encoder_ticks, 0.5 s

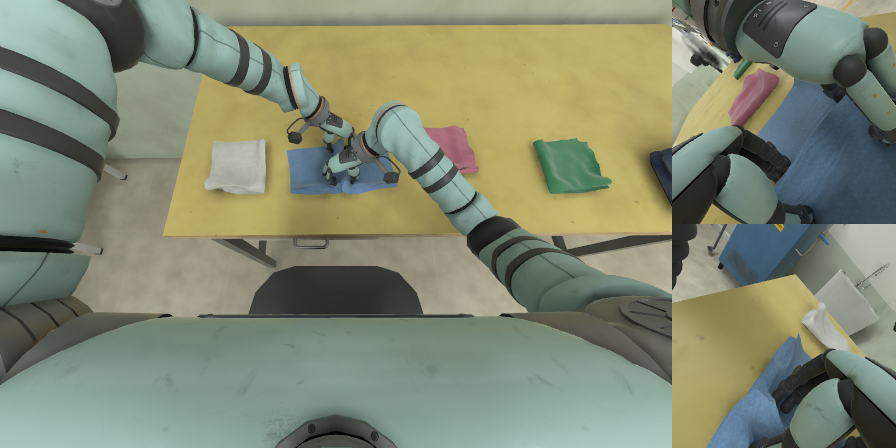R joints 37 20 -32 103 89 -99 -7, 414 -11 813, 0 2 -100, 0 100 2, 35, tips 12 6 105, 18 54 106, 3 54 105. L joints 106 26 -128 76 -2 28 80, 509 -12 814, 0 -2 -100, 0 100 -2, 26, tips 12 -15 105, 18 -53 106, 4 -54 105. Torso joints 228. Base. Head 0 63. Camera 125 0 1324, 32 0 -95, 0 -100 0
2471,2279,1680,3215,3065,919,1965,35,12,6,105,18,54,106,3,54,105,3249,2347,595,2912,2027,2364,2963,26,12,-15,105,18,-53,106,4,-54,105,228,0,0,2048,2047,2765

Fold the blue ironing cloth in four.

2468,2277,1681,3208,3062,924,1956,25,13,7,105,17,42,105,4,45,105,3243,2346,597,2905,2026,2367,2959,7,13,-25,105,17,-42,105,4,-45,105,228,0,0,2048,2047,2764
